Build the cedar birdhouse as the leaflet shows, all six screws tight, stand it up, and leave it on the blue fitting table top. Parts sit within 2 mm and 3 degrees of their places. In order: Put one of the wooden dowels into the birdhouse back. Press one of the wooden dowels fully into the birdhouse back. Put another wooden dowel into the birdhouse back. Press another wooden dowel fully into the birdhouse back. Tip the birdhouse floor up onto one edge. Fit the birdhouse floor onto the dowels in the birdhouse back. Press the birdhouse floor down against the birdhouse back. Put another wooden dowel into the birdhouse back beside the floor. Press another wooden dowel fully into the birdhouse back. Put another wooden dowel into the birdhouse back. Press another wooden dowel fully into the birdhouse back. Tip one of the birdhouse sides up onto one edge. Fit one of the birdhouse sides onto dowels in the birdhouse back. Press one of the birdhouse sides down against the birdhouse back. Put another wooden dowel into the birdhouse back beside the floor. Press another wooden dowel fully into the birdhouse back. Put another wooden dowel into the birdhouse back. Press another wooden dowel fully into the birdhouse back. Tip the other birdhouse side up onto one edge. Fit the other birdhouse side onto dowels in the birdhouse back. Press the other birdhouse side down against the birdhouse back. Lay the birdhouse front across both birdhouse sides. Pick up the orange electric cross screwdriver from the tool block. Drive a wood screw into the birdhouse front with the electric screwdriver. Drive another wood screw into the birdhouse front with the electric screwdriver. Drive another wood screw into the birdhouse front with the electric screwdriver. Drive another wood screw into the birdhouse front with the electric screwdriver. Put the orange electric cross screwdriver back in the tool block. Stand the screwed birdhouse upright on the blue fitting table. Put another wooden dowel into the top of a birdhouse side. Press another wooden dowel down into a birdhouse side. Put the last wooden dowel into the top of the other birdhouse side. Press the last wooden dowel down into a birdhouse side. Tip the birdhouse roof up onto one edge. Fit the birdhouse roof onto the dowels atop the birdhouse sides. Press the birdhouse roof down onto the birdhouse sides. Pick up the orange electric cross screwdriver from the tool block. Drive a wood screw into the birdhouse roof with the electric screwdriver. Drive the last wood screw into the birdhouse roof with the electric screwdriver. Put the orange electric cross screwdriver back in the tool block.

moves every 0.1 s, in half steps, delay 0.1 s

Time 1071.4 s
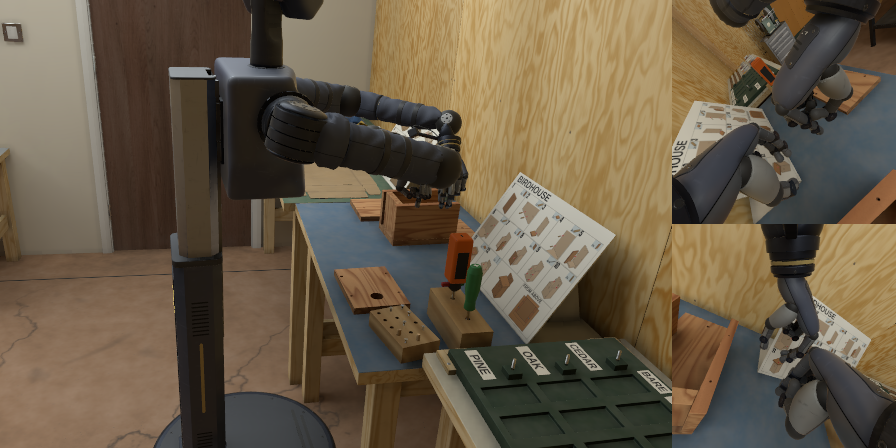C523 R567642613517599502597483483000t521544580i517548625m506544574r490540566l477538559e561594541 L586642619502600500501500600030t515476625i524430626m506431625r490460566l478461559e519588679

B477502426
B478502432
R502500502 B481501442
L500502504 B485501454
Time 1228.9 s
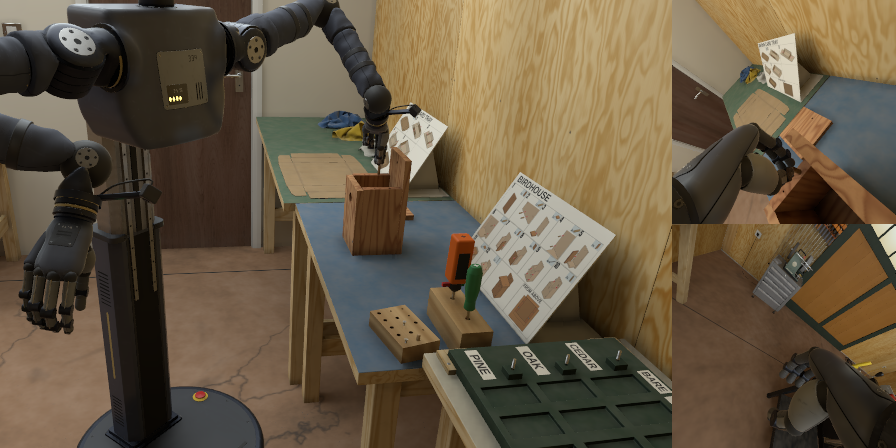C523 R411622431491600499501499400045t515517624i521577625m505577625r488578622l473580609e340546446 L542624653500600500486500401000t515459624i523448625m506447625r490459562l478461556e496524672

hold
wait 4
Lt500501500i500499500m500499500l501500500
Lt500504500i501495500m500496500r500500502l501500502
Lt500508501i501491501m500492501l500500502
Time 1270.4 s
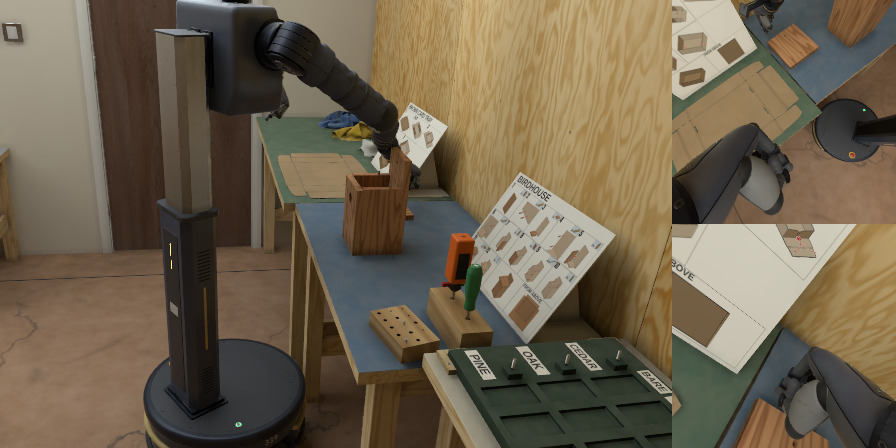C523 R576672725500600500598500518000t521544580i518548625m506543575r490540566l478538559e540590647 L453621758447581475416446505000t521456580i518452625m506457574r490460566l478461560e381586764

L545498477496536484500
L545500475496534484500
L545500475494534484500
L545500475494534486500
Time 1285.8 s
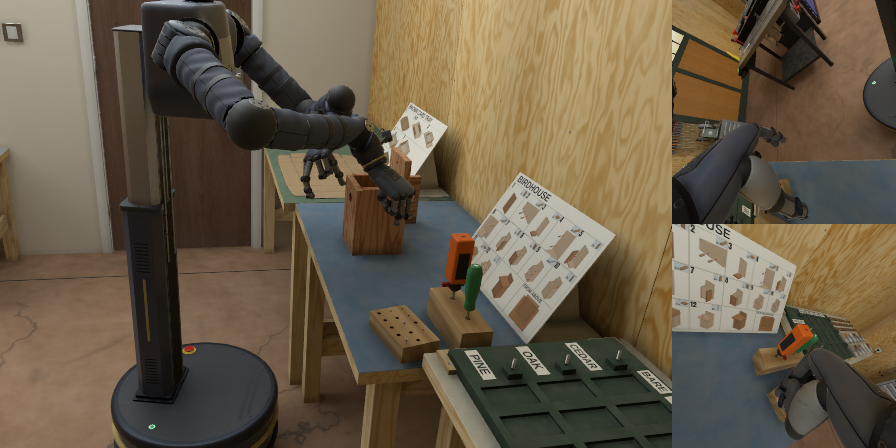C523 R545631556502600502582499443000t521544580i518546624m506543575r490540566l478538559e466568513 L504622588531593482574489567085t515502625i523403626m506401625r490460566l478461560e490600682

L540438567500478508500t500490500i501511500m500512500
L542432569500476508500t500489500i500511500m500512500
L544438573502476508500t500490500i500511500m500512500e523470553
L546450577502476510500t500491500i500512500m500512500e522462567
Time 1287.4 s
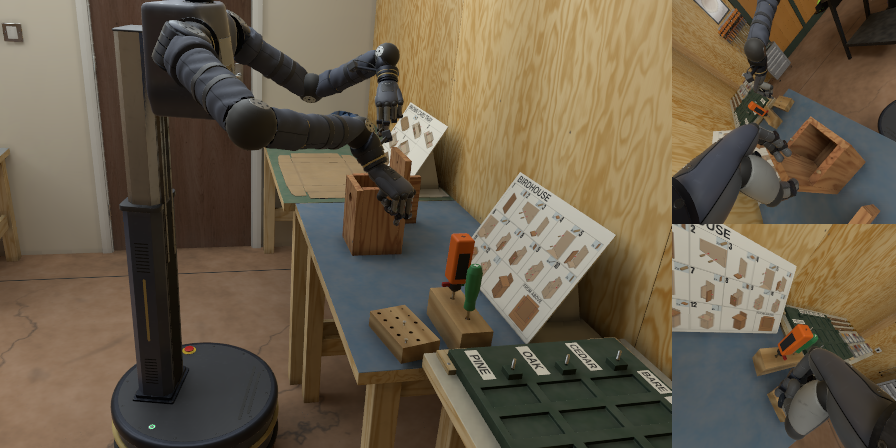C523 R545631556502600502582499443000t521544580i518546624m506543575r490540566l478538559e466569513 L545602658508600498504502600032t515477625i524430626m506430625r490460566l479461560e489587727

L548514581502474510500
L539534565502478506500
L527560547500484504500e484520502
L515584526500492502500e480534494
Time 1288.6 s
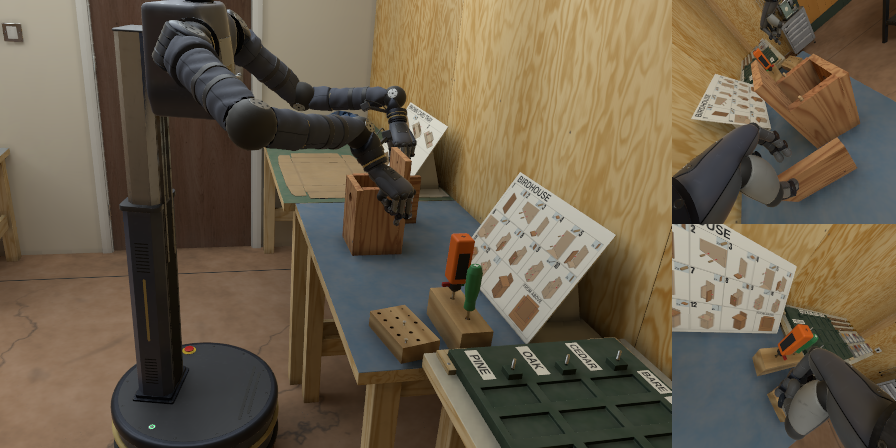C523 R545631556502600502582499443000t521544580i518546624m506543575r490540566l478538559e466569513 L558637681500600500478500598032t515477625i524430626m506430625r490460566l479461560e482595729

L500498500
hold
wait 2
L500512498
L500524496
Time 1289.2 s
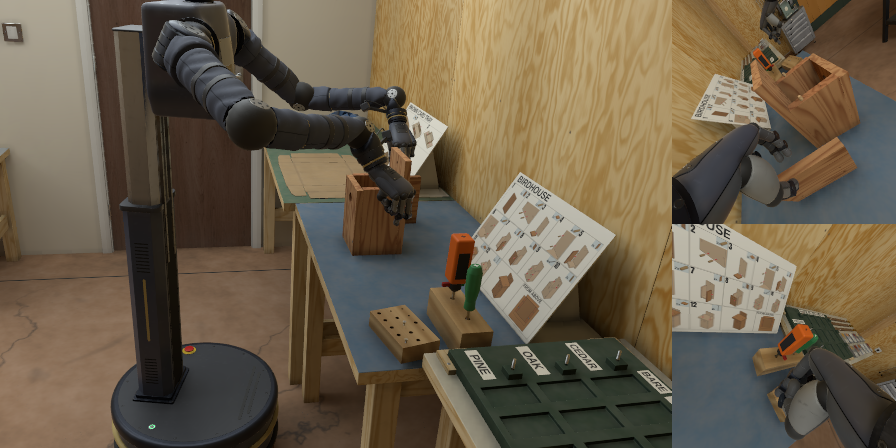C523 R545631556502600502582499443000t521544580i518546624m506543575r490540566l478538559e466569513 L558637681500600500478500598032t515477625i524430626m506430625r490460566l479461560e481595729

L500536496
L500538498
L500536500
L500530500
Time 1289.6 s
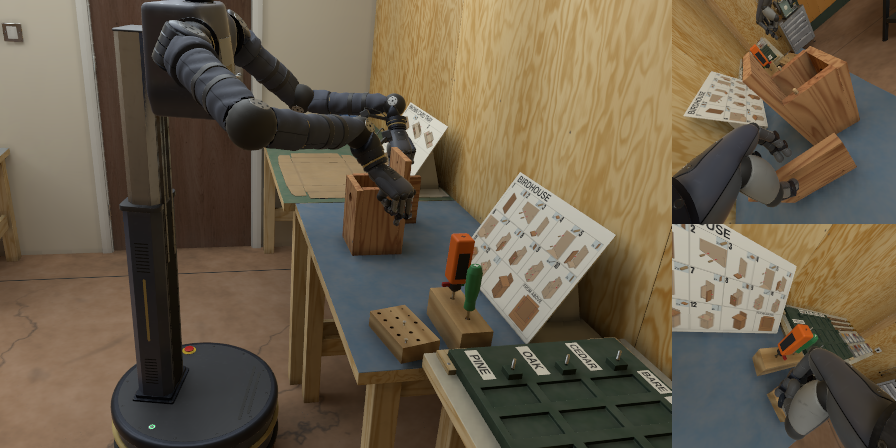C523 R545631556502600502582499443000t521544580i518546624m506543575r490540566l478538559e466569513 L558643680500600500478500598032t515477625i524430626m506430625r490460566l479461560e481597727

L500518500
hold
hold
Lt500495500i500505500m500504500
Lt500494500i500506500m500505500
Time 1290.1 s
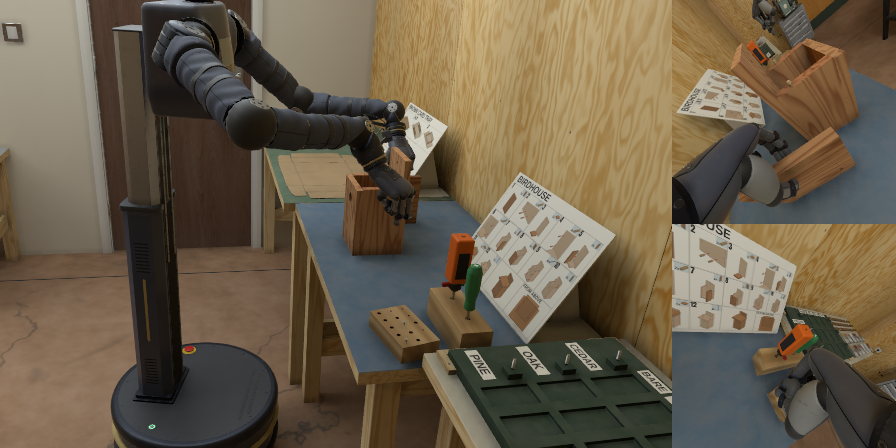C523 R545631556502600502582499443000t521544580i518546624m506543575r490540566l478538559e466569513 L558647680500600500478500598032t515477625i524430626m506430625r490460566l479461560e481598726

Lt500494500i500506500m500505500
Lt500495500i500506500m500505500
Lt500495500i500506500m500505500
Lt500495500i500506500m500505500
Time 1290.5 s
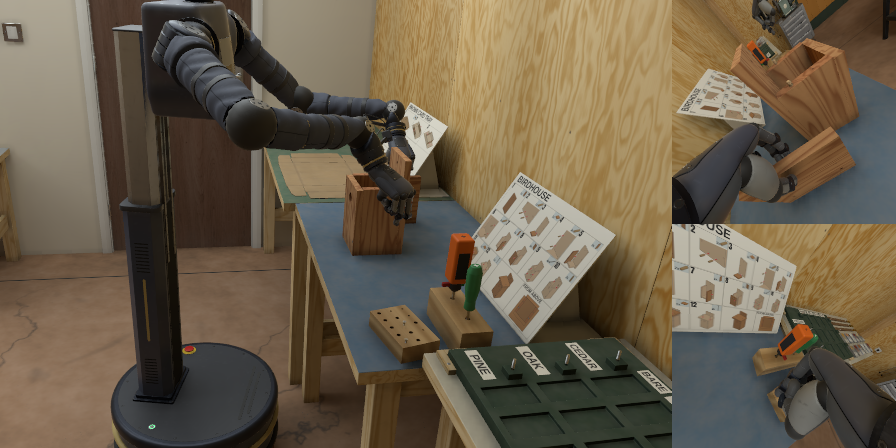C523 R545631556502600502582499443000t521544580i518546624m506543575r490540566l478538559e466569513 L558647680500600500478500598019t515470625i524437626m506436625r490460566l479461560e481598726

Lt500500499i500502500m500505500
Lt500494498i499504499m500502499
Lt501484495i498508497m500505497r500500498l500500498
Lt502475492i498511496m500508496r500500497
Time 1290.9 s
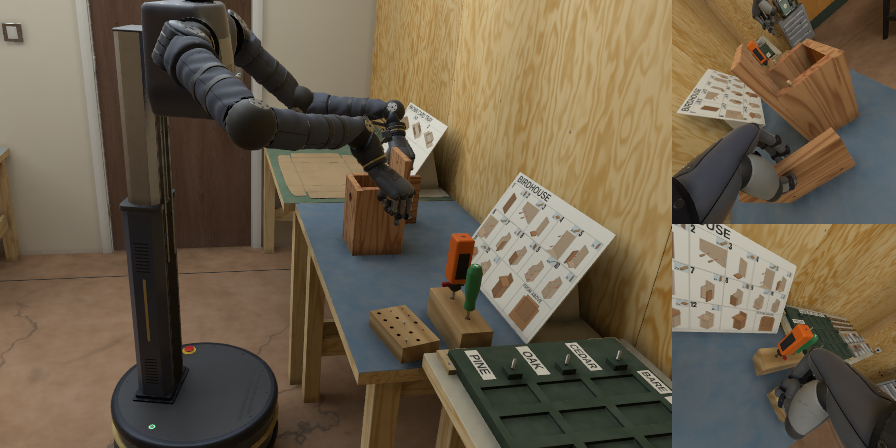C523 R545631556502600502582499443000t521544580i518546624m506543575r490540566l478538559e466569513 L558647680500600500478500598015t515470625i524440626m506440626r490460566l479461560e481598726

L500498500t502474490i498513495m499510495l501500497
L500482500r500500497l501499497
L500460500t502476491m499511495r500500497
L500432500t503476491l500500498
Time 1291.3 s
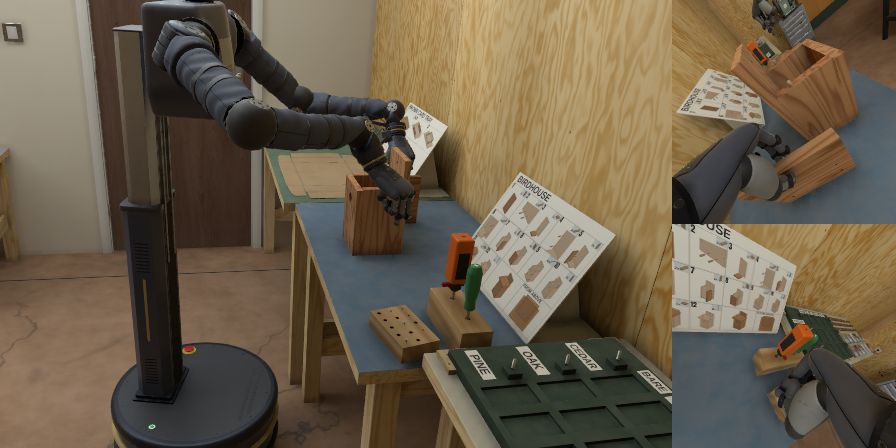C523 R545631556502600502582499443000t521544580i518546624m506543575r490540566l478538559e466569513 L558647680500600500478500598012t515467624i524440626m506439625r490460563l479461556e481598726

L498412498498498500500r500500497l500500498
L498396500
L496390500r500499497l500499498
L496388500498500500500
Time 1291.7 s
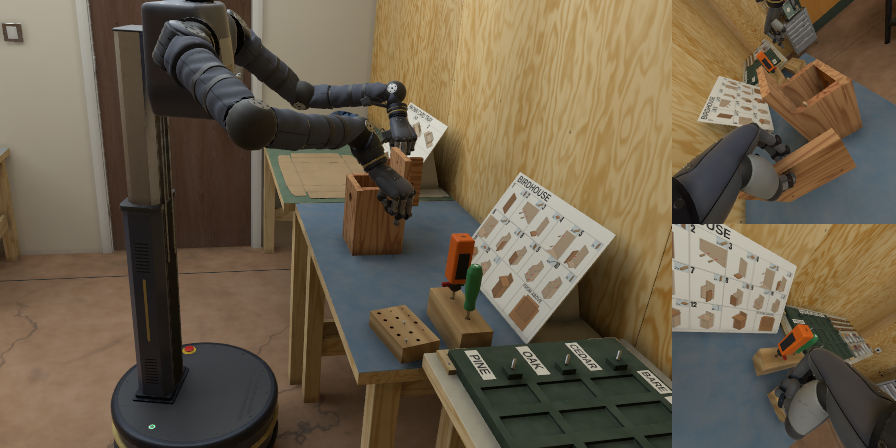C523 R545631556502600502582499443000t521544580i518546624m506543575r490540566l478538559e466569513 L558629680500600499477501597012t515467624i524440626m506439625r490460559l479460554e482594730

L498390498498498500500
L498390498498498500500r500499499l500499499
L498388498
L496388498498498500500
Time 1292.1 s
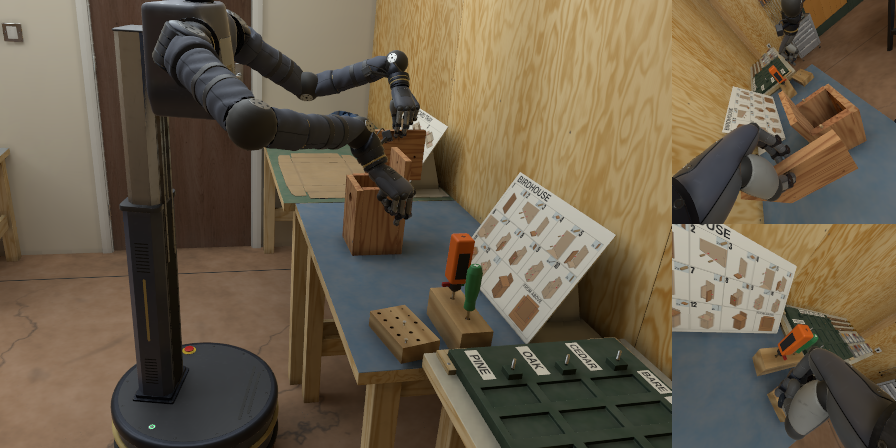C523 R545631556502600502582499443000t521544580i518546624m506543575r490540566l478538559e466569513 L557606680501600498476502597012t515467624i524440626m506439625r490459557l478459552e486586732

L496388498t504476491r499499499l500499499
L496388500
L496390498498500500500
L496398496496496500500
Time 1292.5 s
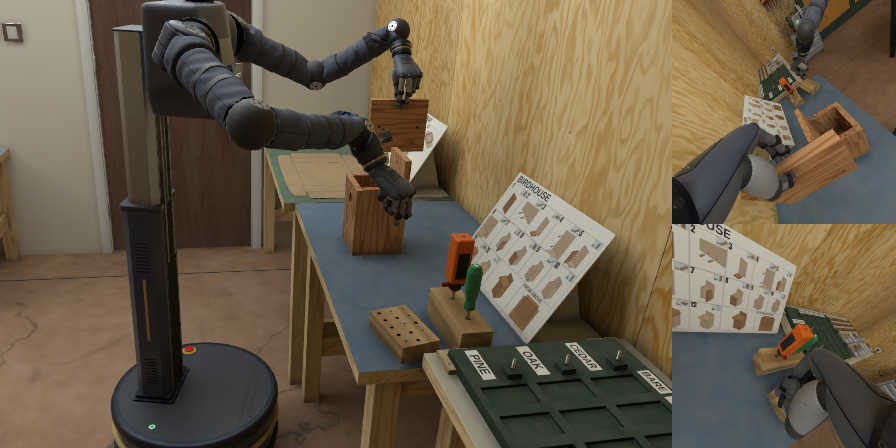C523 R545631556502600502582499443000t521544580i518546624m506543575r490540566l478538559e466569513 L557582679501600497476503597012t515467624i524440626m506439625r490458556l478458551e493576731

L496410492492494498500
L490436484486488496500
L487464478480482494500
L485486476476478491500
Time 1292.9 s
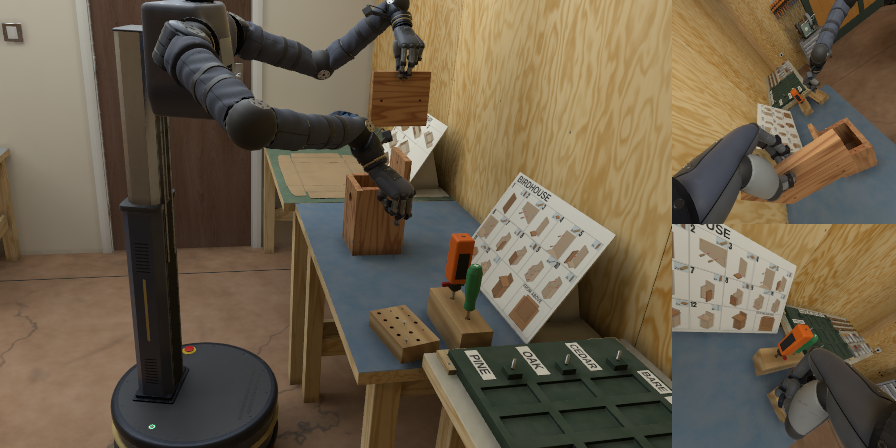C523 R545631556502600502582499443000t521544580i518546624m506543575r490540566l478538559e466569513 L556564677503600491471509595012t515467624i524440626m506439625r489458556l478458551e496569730

L485496474474476489500e467542521
L485500472474474487500
L483500472474474487500
L483502472476474485500
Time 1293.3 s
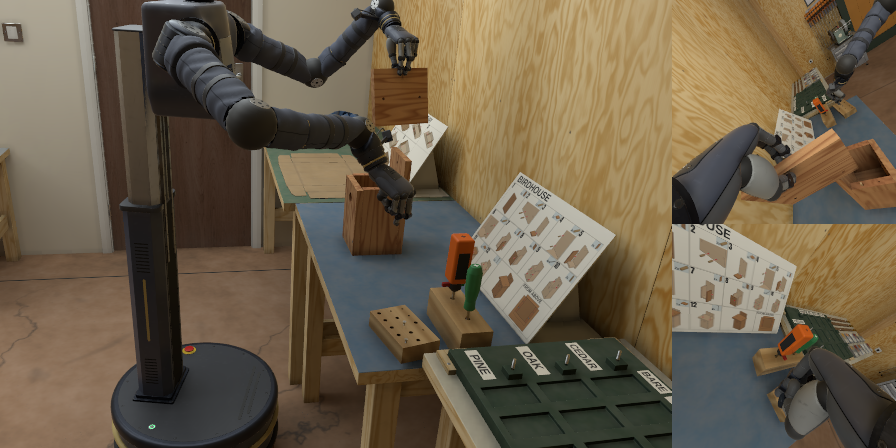C523 R545631556502600502582499443000t521544580i518546624m506543575r490540566l478538559e466568513 L553562671513596475456528585012t515467624i524440626m506439625r489458556l478458551e490578734

L485502472476474483500
L485500472476474483500
L485502474476474483500
L485502474478474481500
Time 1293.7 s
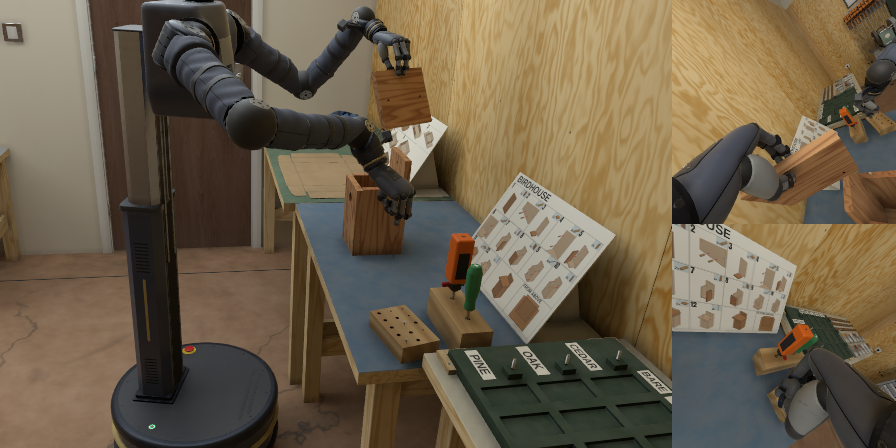C523 R545631556502600502582499443000t521544580i518546624m506543575r490540566l478538559e466568513 L551562664530588463446547569012t515467624i524440626m506439625r489458556l478458551e482588735

L485502472480474480500
L483502472481474478500
L483502472481474478500e461566455
L483502470483476478500e461568441
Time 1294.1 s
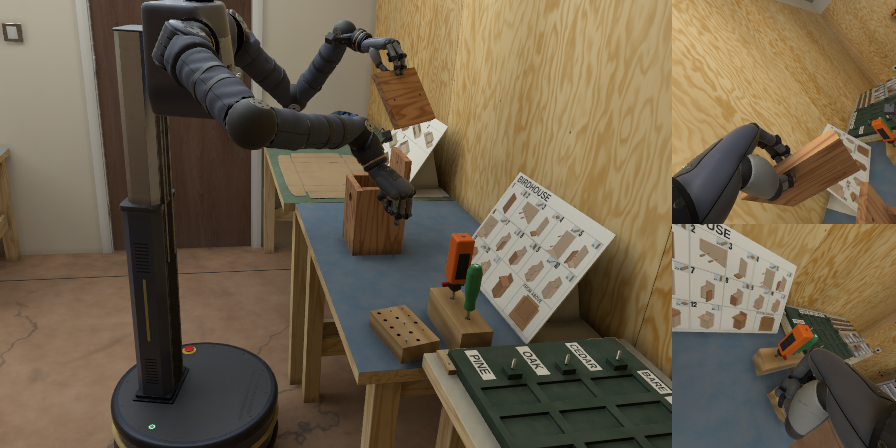C523 R545631556502600502582499443000t521544580i518546624m506543575r490540566l478538559e466568513 L548562659549576458442565550012t515467624i524440626m506439625r489458556l478458551e474599732

L481502466485474478500
L475504461485474476500
L469504457487474474500
L467504455489474474500
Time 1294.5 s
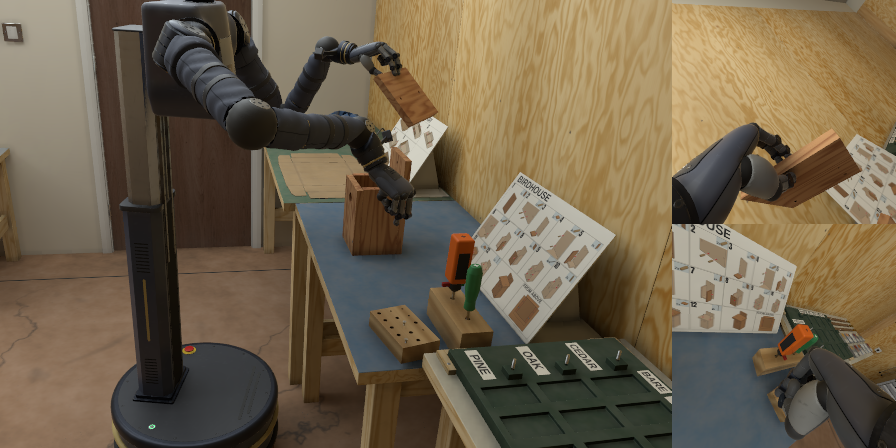C523 R545631556502600502582499443000t521544580i518546624m506543575r490540566l478538559e466568513 L545562652568561460447579530012t515467624i524440626m506439625r489458556l478458551e465614717

L467502453489472474500e426548406
L467504453491472472500e424534420
L467504453491472472500t504476491i497514495e418528422
L463510459493474472500e402522418
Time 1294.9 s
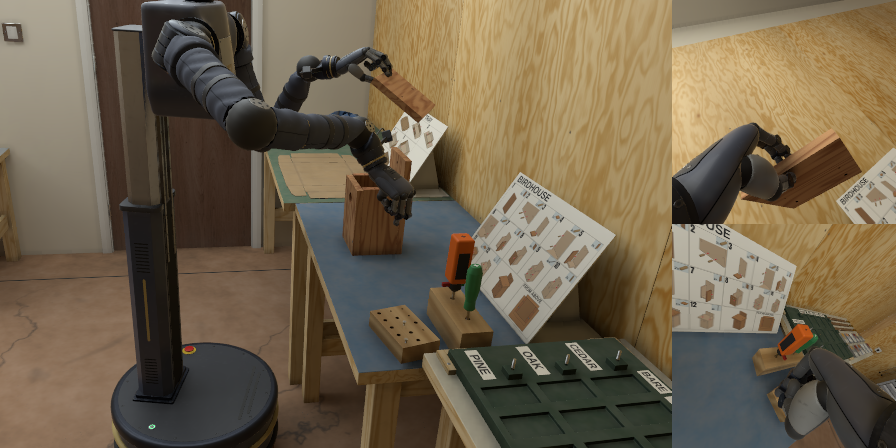C523 R545631556502600502582499443000t521544580i518546624m506543575r490540566l478538559e466568513 L538563642585544471459590514012t515467624i524440626m506439625r489458556l478458551e450624697

L455514467495476474500e384512419
L448522485497480478500e381502445
L448530499498484482500e391496475
L448536509498486484500e410494508
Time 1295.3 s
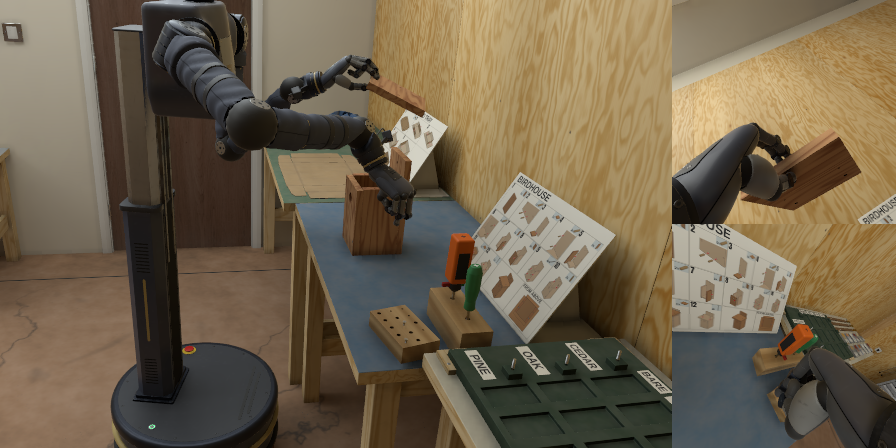C523 R545631556502600502582499443000t521544580i518546624m506543575r490540566l478538559e466568513 L530565636595526485474596503012t515467624i524440626m506439625r489458556l478458551e427627681

L450542511500488486500e447498551
L450546509500488484500e490502594
L450554507500484482500e525502609
L452572497499480478500e538500583
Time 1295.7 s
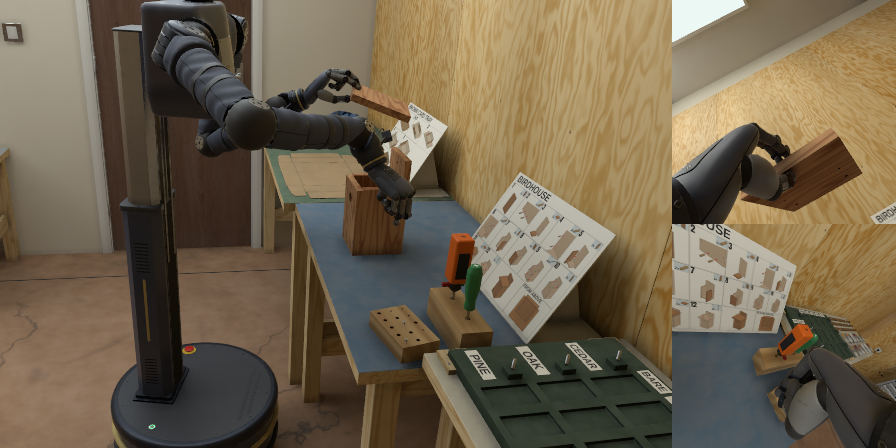C523 R545631556502600502582499443000t521544580i518546624m506543575r490540566l478538559e466568513 L519574637598517493483599501012t515467624i524440626m506439625r489458556l478458551e415626690

L456588485501476474500
L465598475503476472500
L475600473503478474500
L492602482502482480500e550504481
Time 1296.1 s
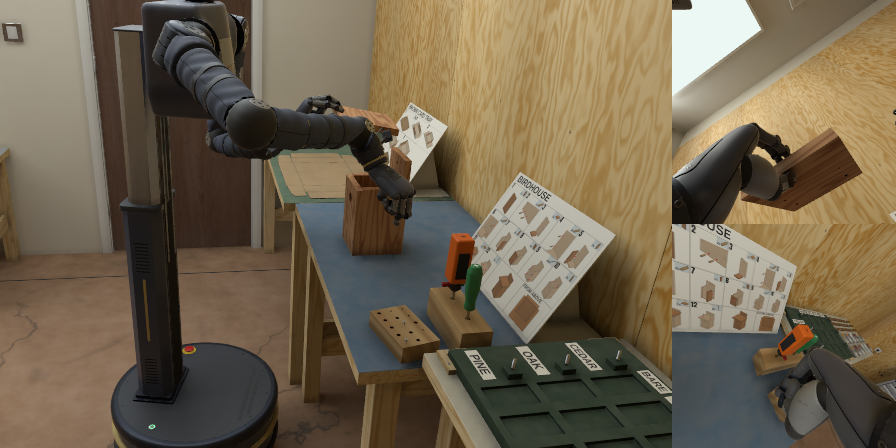C523 R545631557502600502582499443000t521544580i518546624m506543575r490540566l478538559e466569513 L509591634600500508500600500012t515467624i524440626m506439625r489458556l478458551e420627700

L512600494500488486500
L532600507500492492500
L538594511
L534576509
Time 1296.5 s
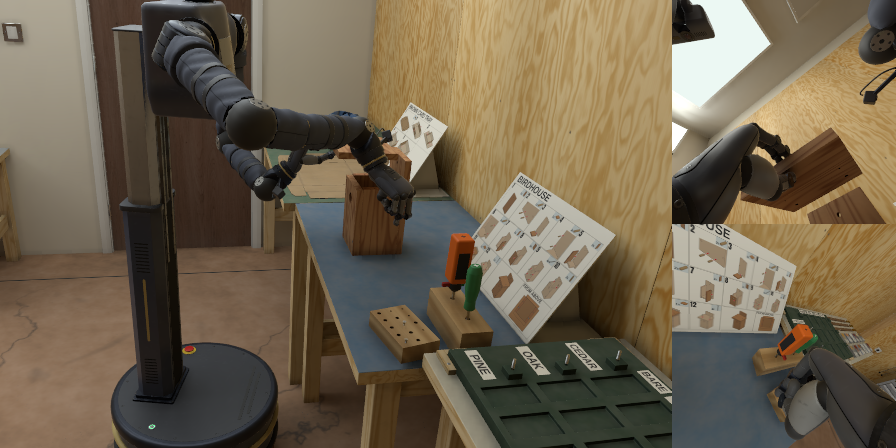C523 R545631556502600502582499443000t521544580i518546624m506543575r490540566l478538559e466568513 L510612632598489516511599501012t515467624i524440626m506439625r489458556l478458551e429627696

L524552507
L512524504
L504506502
L500500502
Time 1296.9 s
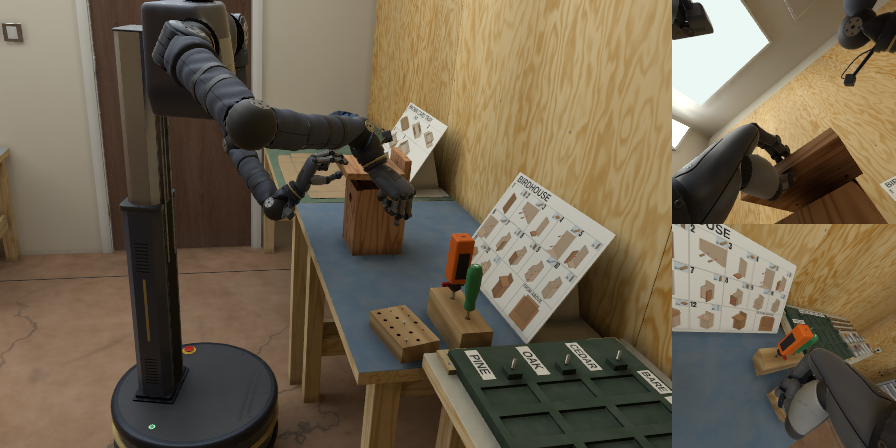C523 R545631556502600502582499443000t521544580i518546624m506543575r490540566l478538559e466568513 L515624633598489517511599501012t515467624i524440626m506439625r489458556l478458551e434627692

hold
hold
hold
hold
R499478522500496498500 L500504500502500498500
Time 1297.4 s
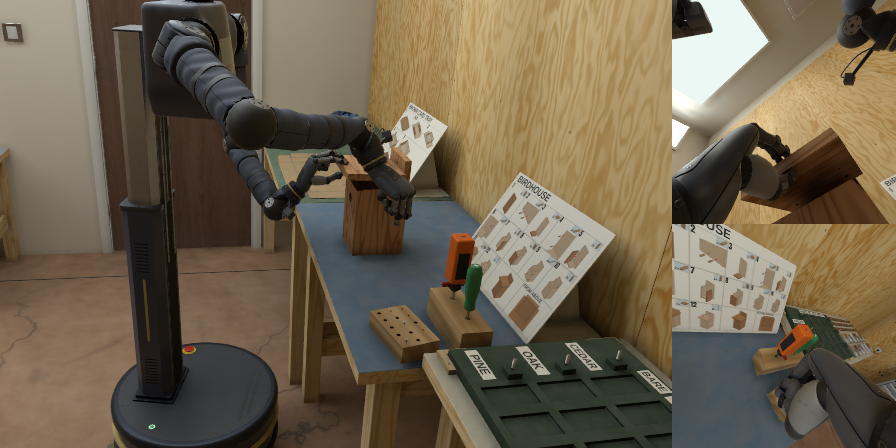C523 R545631556502600502582499443000t521544580i518546624m506543575r490540566l478538559e466568513 L515624633598490517510599501012t515467624i524440626m506439625r489458556l478458551e434627692

R499456546500490498500 L500510500
R500438566498484496500 L500514502502502496500
R500432574498484496500 L500514502
R500434582500482496500 L502512502
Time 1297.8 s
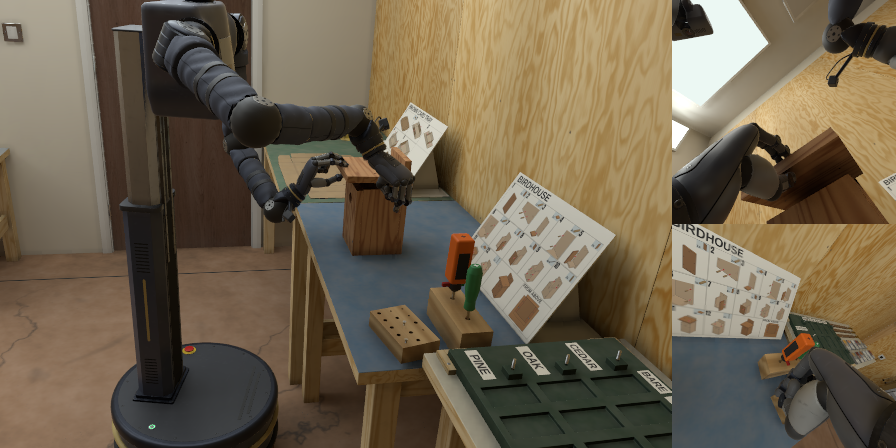C523 R545624564504600502586498448000t521544580i518546624m506543575r490540566l478538559e469567515 L515626633598488517511599502012t515467624i524440626m506439625r489458556l478458551e435627692

R498444586500480496500e539484529 L502508500500500498500
R498466594498478496500e545492539
R500486602498476494500e547504549
R499498608498476494500e545512553
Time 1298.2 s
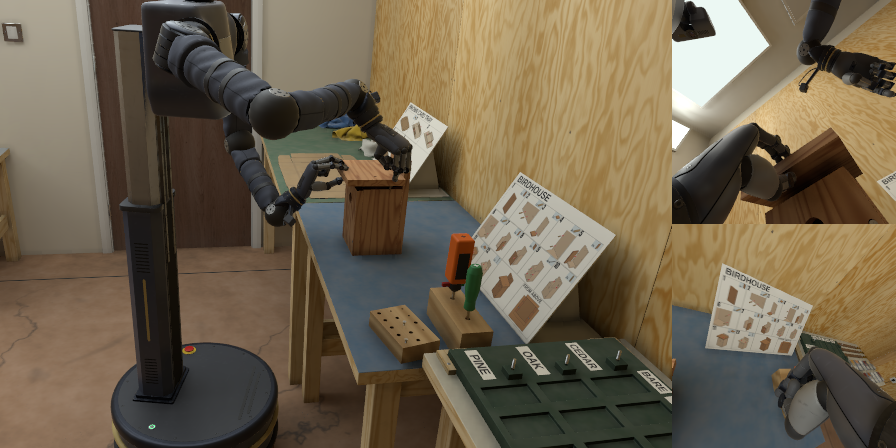C523 R545612583507600502592494461000t521544580i518546624m506543575r490540566l478538559e477565521 L516628633598487516512599503012t515467624i524440626m506439625r489458556l478458551e436627691

R499498610500476494500e545510559
R499500608500476494500e543508561
R499500608500474494500
R499500608498474494500
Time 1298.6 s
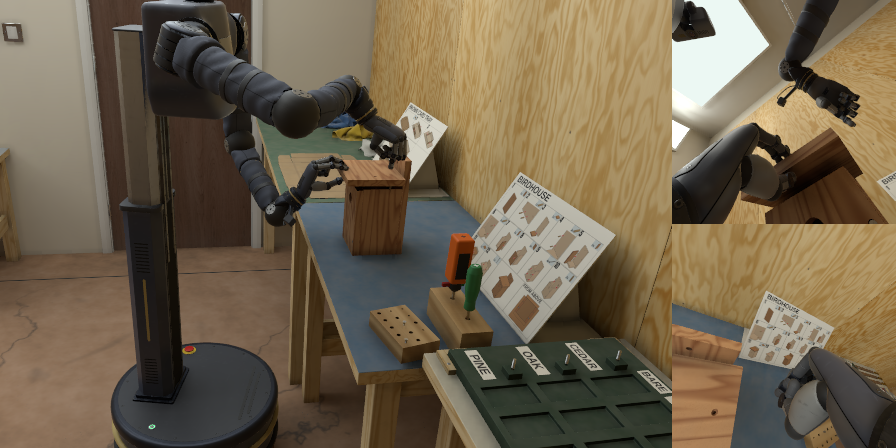C523 R545612606511599503597490478000t521544580i518546624m506543575r490540566l478538559e487567533 L516628633598487516512599503012t515467624i524440626m506439625r489458556l478458551e436627691

R498500606498476494500
R500502602500478494500e530502567
R500506592500478494500
R499516564500484496500
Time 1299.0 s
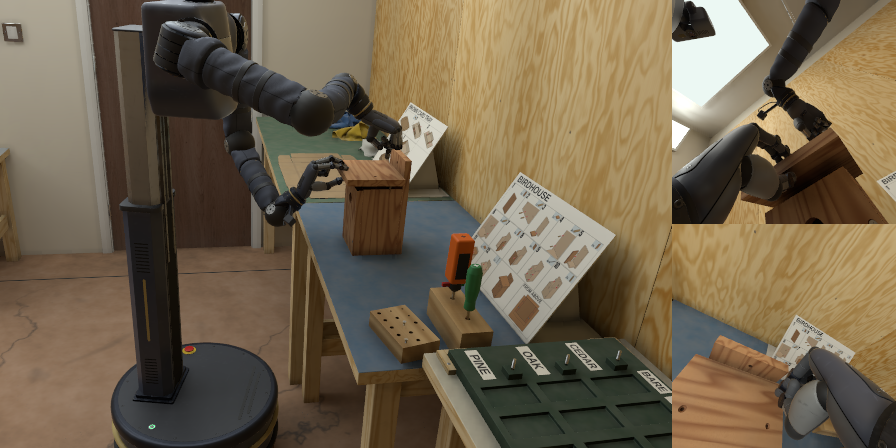C523 R545612628514599504599486496000t521544580i518546624m506543575r490540566l478538559e494569548 L516628633598488516512599503012t515467624i524440626m506439625r489458556l478458551e436627691

R497526532
R500530510502498498500 Lt503477492i497515494
R500526502
R500516498
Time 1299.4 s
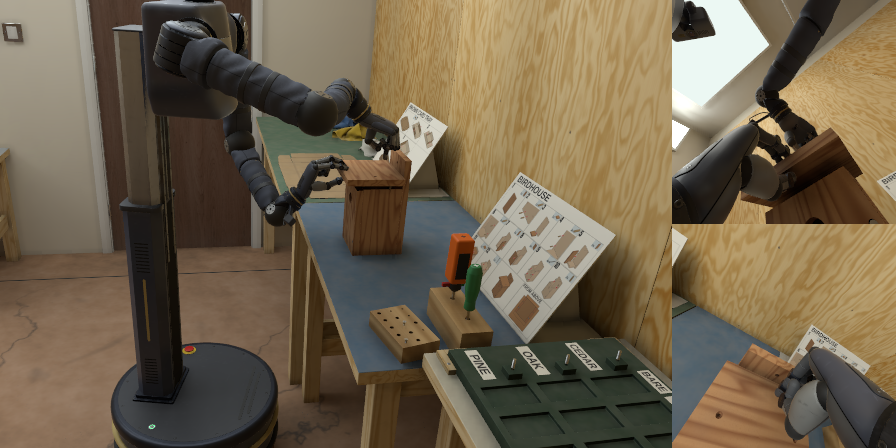C523 R545617638516599505599484503000t521544580i518546624m506543575r490540566l478538559e495571554 L516628633598488516512599502012t515467624i524440626m506439625r489458556l478458551e436627691

hold
hold
R498498500
hold
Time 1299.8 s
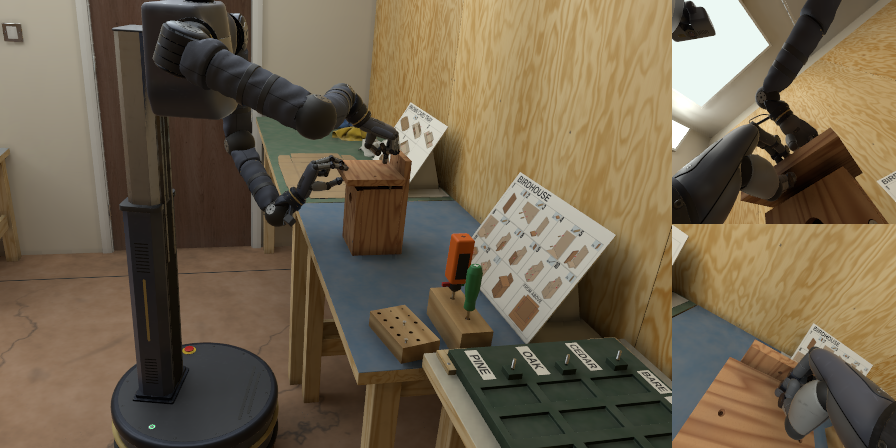C523 R545619637516599505599484503000t521544580i518546624m506543575r490540566l478538559e495573554 L516628633598488516512599503012t515467624i523440626m506439625r489458556l478458551e436627691

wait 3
L500500500
hold
L500500498
L500504498
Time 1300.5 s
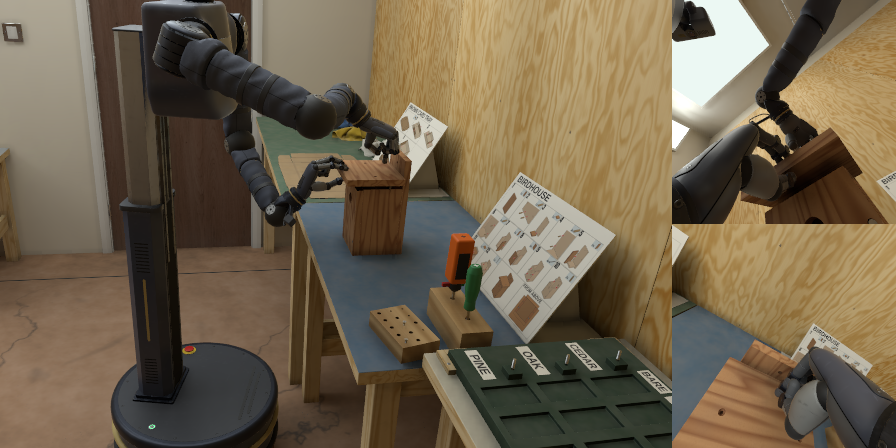C523 R545619637516599505599484503000t521544580i518546624m506543575r490540566l478538559e495573554 L516628633598488516512599503012t515467624i523440626m506439625r489458556l478458551e436627691

L500506500
L500506500
L500506500
hold
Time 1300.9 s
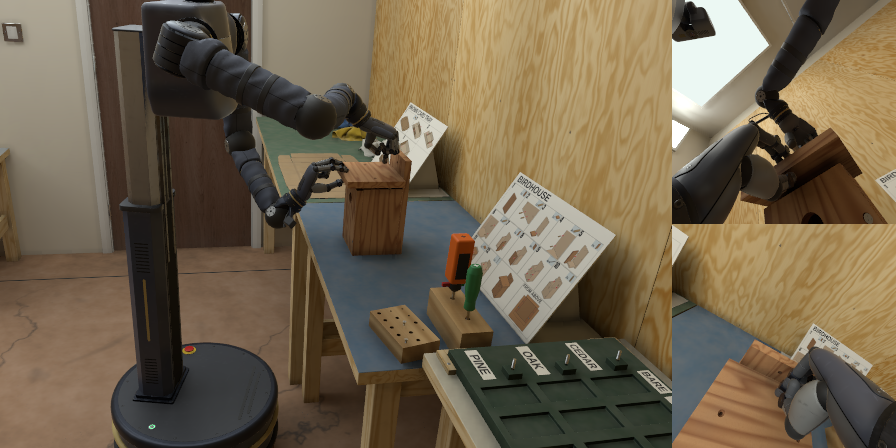C523 R545619637516599505599484503000t521544580i518546624m506543575r490540566l478538559e495573554 L516630633598487516512599503012t515467624i523440626m506439625r489458556l478458551e436627690

hold
hold
hold
hold
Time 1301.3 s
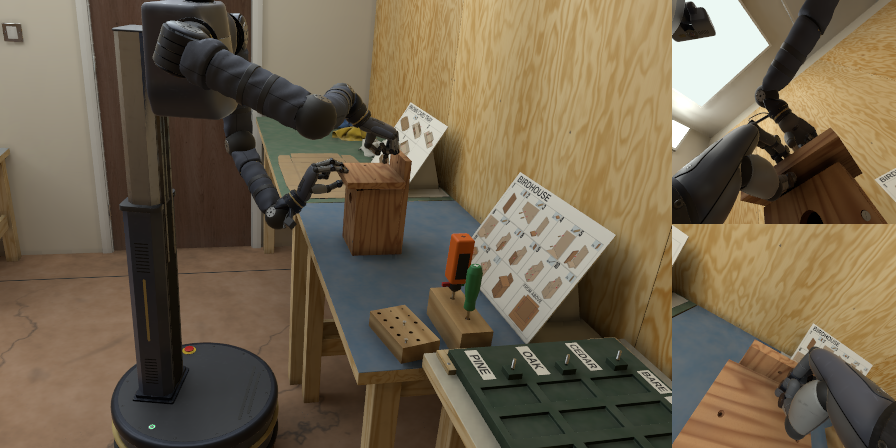C523 R545619637516599505599483503000t521544580i518546624m506543575r490540566l478538559e495573554 L516630633598487516512599503012t515467624i523440626m506440625r489458556l478458551e437627690

hold
hold
R500508502
R500516502
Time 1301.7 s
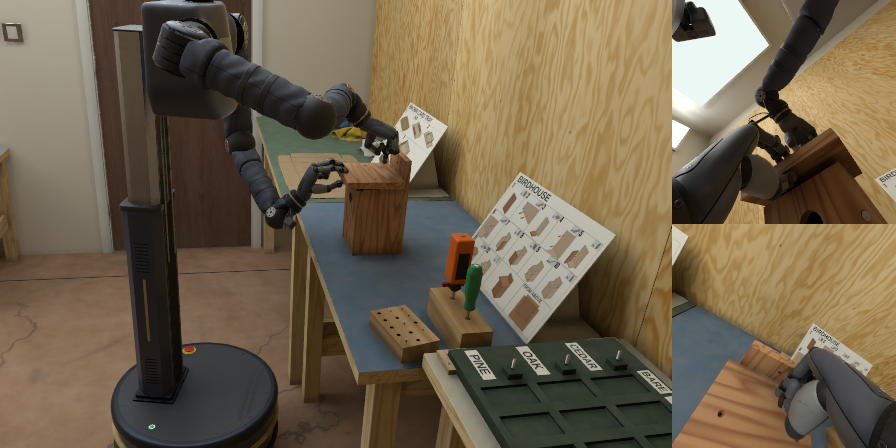C523 R545619637516599505599483503000t521544580i518546624m506543575r490540566l478538559e495573554 L516630633598488516512599503012t515467624i523440626m506440625r489458556l478458551e437627690

R500524502
R500526500
R498524500498500500500 L500500500
R500522500e500502502
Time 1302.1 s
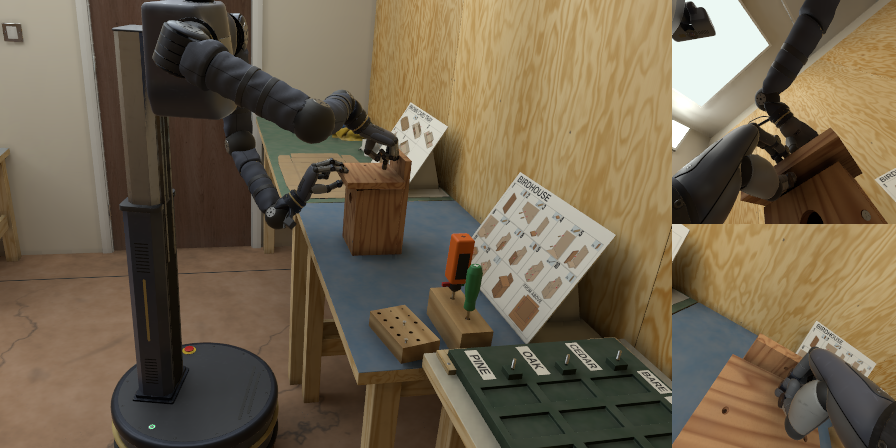C523 R545624638516599505599484503000t521544580i518546624m506543575r490540566l478538559e494575555 L516630633598488516512599503012t515467624i523440626m506440625r489458556l478458551e437627690

R500520500 L500502500
R498520500i500502501
R498526500 L502502502500498500500
R500532500
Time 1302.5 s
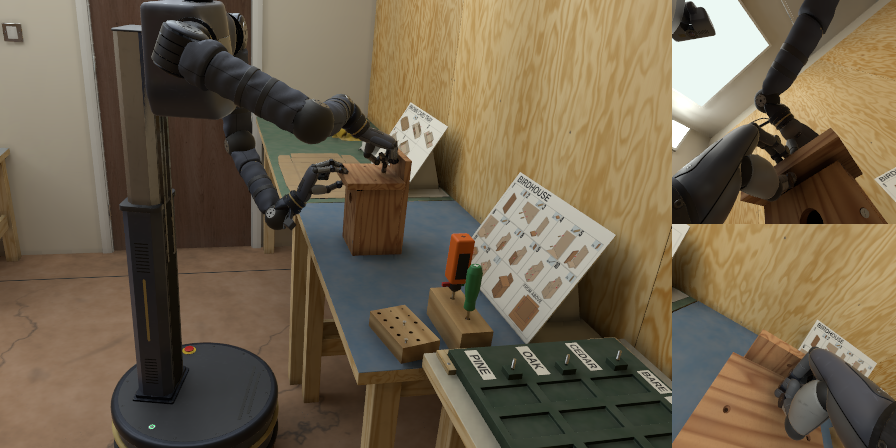C523 R545626638517598505598482503000t521544580i518545623m506543575r490540566l478538559e494575555 L516631633598488516512599503012t515467625i523440626m506440625r489458556l478458551e437627690

R498532500i499504501
R496532500 L502500502
R498532500
Ri499504501
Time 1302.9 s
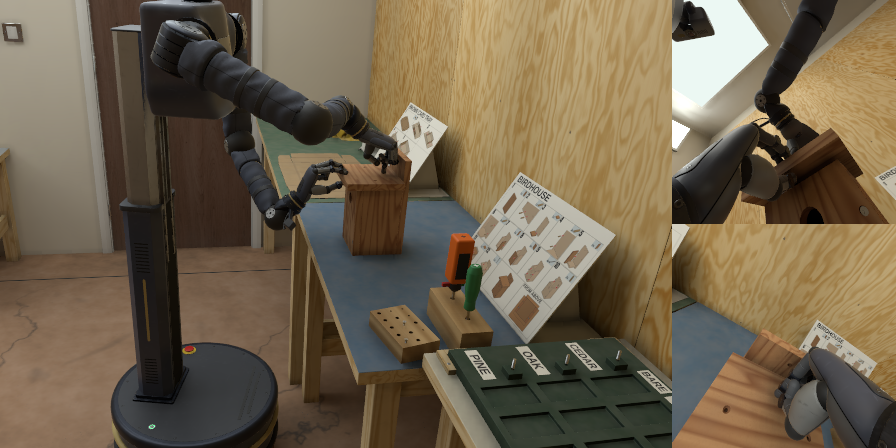C523 R545626638518598506598482503000t521543581i518544623m506543575r490540566l478538559e494576555 L516631633598488517512599503012t515468625i523441626m506440625r489458556l478458551e437627689

hold
Ri499505502
R498532500i499506502
R498536500i499507502 L502502502
R498544500i498510503
R498548500i498512504 L504502502t502476491i499513495
R498552500i498513504 L504504502
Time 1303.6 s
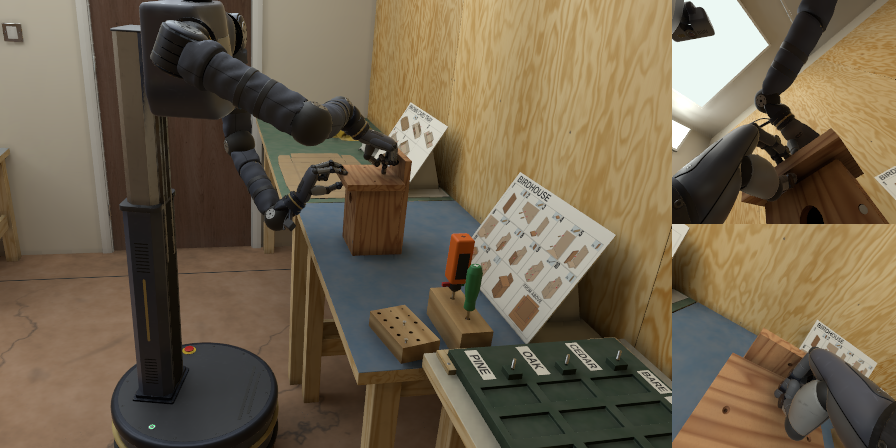C523 R545627638519598506598481503000t521543581i518544623m506543575r490540566l478538559e494577555 L516631633598488517512599503012t516469625i523441626m506441625r489458556l478458551e437627689

R498554500i498510503
R498554500i498512503
Ri498513504
hold
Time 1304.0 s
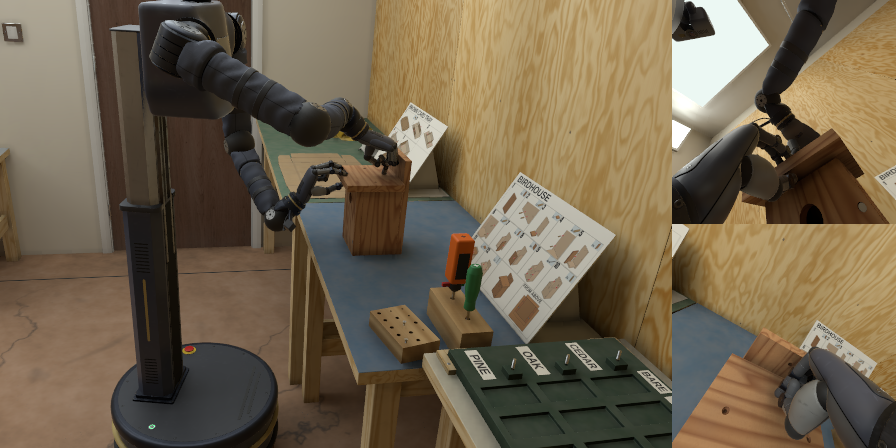C523 R545627638520598506598480503000t521544580i518544623m506543575r490540566l478538559e493577555 L515632633598487517512599503012t516469625i525441625m506441625r489458556l478458551e437627689

Ri497515505
Ri498514504
L508502502
Ri498514504
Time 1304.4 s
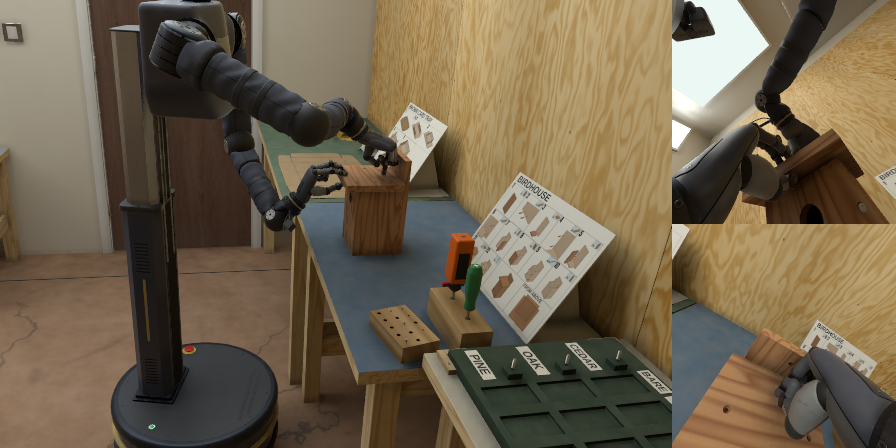C523 R545627638519598506598480503000t521544580i518545624m506543575r490540566l478538559e493577555 L515632633598487517512599503012t516469625i525442625m506441625r489458556l478458551e437627689

hold
hold
Ri497515504 L510504502
hold
hold
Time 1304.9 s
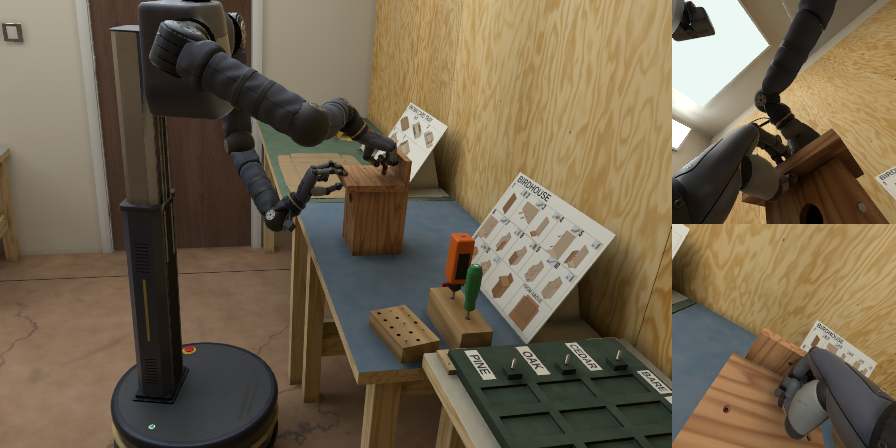C523 R545627638520598506598480503000t521544580i518545624m506543575r490540566l478538559e493577555 L516632633598487517512599503012t516469625i525441625m506441625r489458556l478458551e437627689

hold
Lt501476492i497511496m500508496
L508502502t500488497i498505498m500504498
Ri497516504 L504500500t500501500i501500500m499500500
Lt500501500i501498500m500498500
L506502502500502502500t500502499i501497500m500497500
